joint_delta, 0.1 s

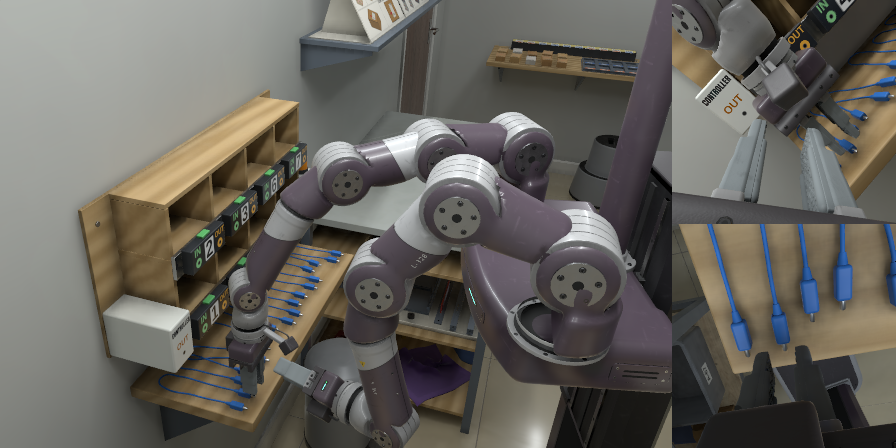R joints -17 89 -1 62 0 31 32, 523 -48 44, -1 0 -100, -25 -97 1, 20. L joints -12 68 65 62 -22 -100 120, 444 26 149, 83 -55 -8, -37 -45 -81, 30. Torso joints 949. Base. Camera 325 837 902, 4 -87 -48, -100 -7 3

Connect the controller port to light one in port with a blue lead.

R500556493443500506500500 B500500500
